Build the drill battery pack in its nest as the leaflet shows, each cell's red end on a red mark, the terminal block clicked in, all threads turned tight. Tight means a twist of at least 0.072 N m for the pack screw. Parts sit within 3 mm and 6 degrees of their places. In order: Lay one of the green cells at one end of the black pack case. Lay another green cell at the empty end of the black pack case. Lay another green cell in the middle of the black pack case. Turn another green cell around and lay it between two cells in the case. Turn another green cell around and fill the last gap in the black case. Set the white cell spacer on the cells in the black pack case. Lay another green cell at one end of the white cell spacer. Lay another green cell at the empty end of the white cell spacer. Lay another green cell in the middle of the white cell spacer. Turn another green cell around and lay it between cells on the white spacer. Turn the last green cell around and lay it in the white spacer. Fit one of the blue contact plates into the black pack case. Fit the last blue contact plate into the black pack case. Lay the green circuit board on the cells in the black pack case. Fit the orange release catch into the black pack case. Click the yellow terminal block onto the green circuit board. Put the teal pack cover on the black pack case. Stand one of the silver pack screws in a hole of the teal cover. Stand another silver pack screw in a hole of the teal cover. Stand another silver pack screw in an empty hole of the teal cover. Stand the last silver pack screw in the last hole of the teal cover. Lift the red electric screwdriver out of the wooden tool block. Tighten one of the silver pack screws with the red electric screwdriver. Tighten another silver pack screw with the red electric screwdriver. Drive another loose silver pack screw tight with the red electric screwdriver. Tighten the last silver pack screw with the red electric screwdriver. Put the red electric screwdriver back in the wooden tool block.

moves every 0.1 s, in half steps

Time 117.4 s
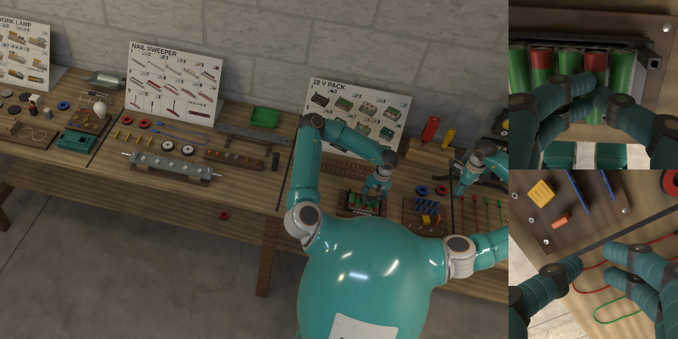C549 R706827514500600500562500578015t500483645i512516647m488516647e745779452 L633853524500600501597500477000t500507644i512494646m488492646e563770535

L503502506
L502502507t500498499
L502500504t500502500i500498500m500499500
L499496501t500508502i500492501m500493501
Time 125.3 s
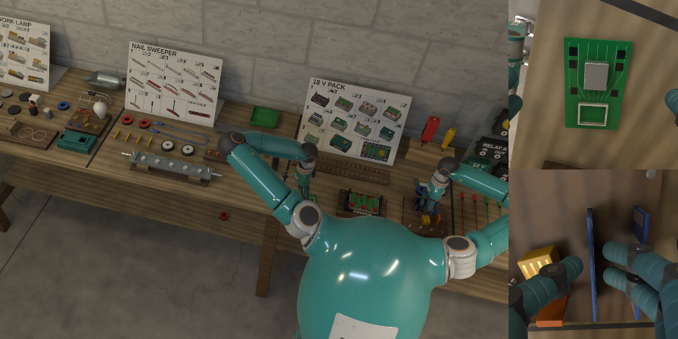C549 R687856520500600500525500597015t500483645i512516647m488516647e740792468 L564854530501600501495499600117t500568646i512433647m488434647e497769508

R500502500 Lt500499501i500501501
Rt500504500i500496500m500496500 Lt500495501i500504501m500504501
Rt500505500i500495500m500495500 Lt500497500i500504500m500504500
Ri500495500m500495500 Lt500497499i500503499
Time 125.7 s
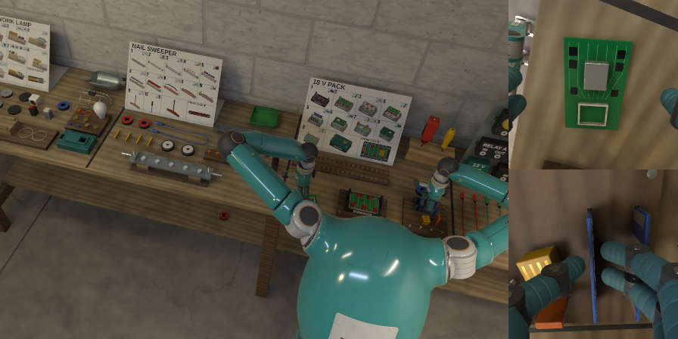C549 R687856520500600500525500597010t500486645i512513647m488513647e740792468 L564854530501600501495499600108t500563647i512438648m488438647e497769508

Rt500505500i500494500m500494500 Lt500500499i500499499m500498499
Rt500505500i500495500m500495500 Lt500498500i500501500m500501500
Rt500505500i500494500m500494500 Lt500499500i500501500m500500499
Rt500501500i500498500m500498500 Li500503500m500503500
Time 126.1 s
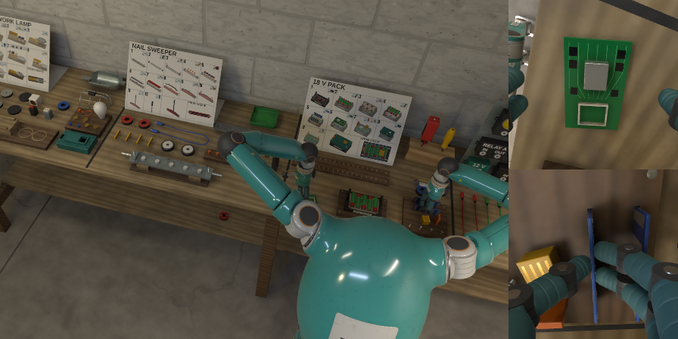C549 R687856520500600500525500597001t500490646i512508647m488508647e740792468 L564854530501600501495499600106t500562646i512439647m488439647e497769508

Rt500503498i500497498m500497498 Lt500501500i500499500m500499500
Rt500507496i500495497m500495497 Lt500501500i500499500m500499500
Rt500509496i500494497m500494497 Li500499500
hold
